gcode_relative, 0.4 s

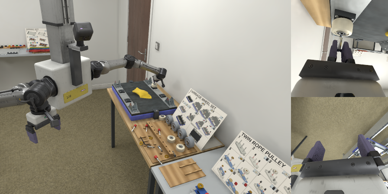R 406 -448 399, 0 0 -100, 0 -100 0, 94. L 248 855 154, -57 42 -71, -59 -81 0, 15. Base. Camera 1060 -832 932, -42 78 -46, 86 50 7

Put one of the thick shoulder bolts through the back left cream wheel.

T2 G91 G1 X-0.7 Y-0.3 Z-6.5 A0.0 B0.0 C0.0 S0.0
